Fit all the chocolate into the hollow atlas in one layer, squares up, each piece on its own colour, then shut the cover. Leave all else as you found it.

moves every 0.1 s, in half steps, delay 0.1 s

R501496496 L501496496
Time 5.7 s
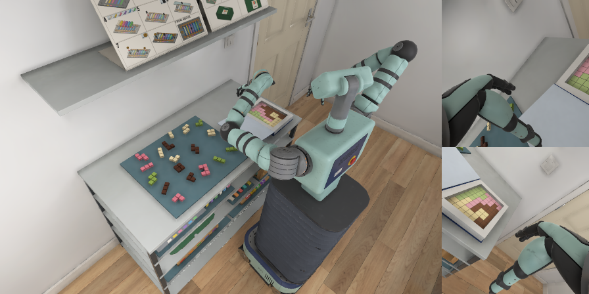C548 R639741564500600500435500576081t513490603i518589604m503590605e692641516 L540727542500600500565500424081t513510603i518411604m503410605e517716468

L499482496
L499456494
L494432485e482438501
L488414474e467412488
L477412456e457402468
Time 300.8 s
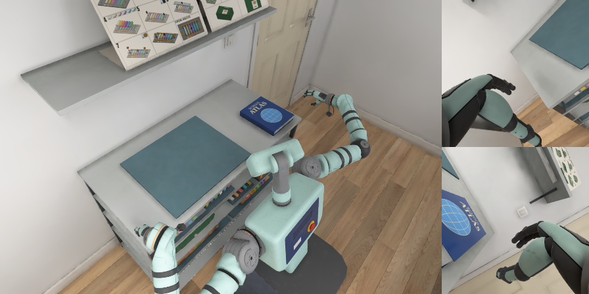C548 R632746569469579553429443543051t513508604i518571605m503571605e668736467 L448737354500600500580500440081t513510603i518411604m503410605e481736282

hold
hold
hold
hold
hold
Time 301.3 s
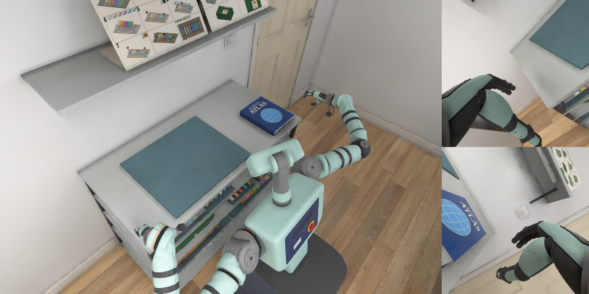C548 R632746569469579553429443542051t513508604i518571605m503571605e668736467 L448737354500600500580500440081t513510603i518411604m503410605e481736282

done
